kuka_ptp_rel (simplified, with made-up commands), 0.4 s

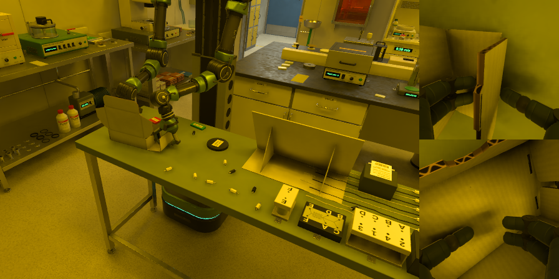R joints -14 9 76 -14 -91 -64, 508 -93 867, 9 40 -91, 19 89 41, 36, tips 0 -28 132, 12 25 130, -12 25 131. L joints -25 8 76 -26 -96 -57, 479 72 860, 9 -19 -98, -11 97 -20, 31, tips 0 22 129, 12 -25 133, -12 -26 133. Torso joints 793. Base. Camera 1392 810 1608, -75 -41 -52, -50 87 4

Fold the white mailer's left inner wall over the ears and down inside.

R: PTP_REL {A1 -0.01, A2 -0.07, A3 0.05, A4 0.00, A5 0.04, A6 0.01}
R: GRIP(46.5)
R: SET_thumb({thumb_x 0.0, thumb_y 1.2, thumb_z -1.4})
L: PTP_REL {A1 -0.06, A2 -0.16, A3 0.27, A4 0.00, A5 -0.10, A6 0.02}
L: GRIP(0.0)
L: SET_thumb({thumb_x 0.0, thumb_y -4.9, thumb_z -1.4})
L: SET_index({index_x 0.0, index_y 7.6, index_z -2.7})
L: SET_middle({middle_x 0.0, middle_y 7.2, middle_z -2.7})
